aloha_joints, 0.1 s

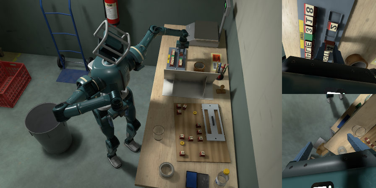R joints 132 53 -104 116 -59 97 -118, 360 -210 346, 0 0 -100, 0 100 0, 110. L joints 78 116 -106 59 109 -71 -115, 51 775 92, 0 0 -100, 80 60 0, 25. Torso joints 500. Base. Camera 1075 -670 1560, -48 43 -76, 69 72 -3
[1.364, 2.026, -1.849, 1.022, 1.907, -1.234, -2.009, 0.23, 2.303, 0.918, -1.820, 2.020, -1.031, 1.693, -2.062, 1.00, 0.500, 0.000, 0.000, 0.000]

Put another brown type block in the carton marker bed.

[1.371, 2.022, -1.865, 1.018, 1.910, -1.225, -2.010, 0.00, 2.303, 0.917, -1.820, 2.019, -1.031, 1.693, -2.062, 1.00, 0.500, 0.000, 0.000, 0.000]
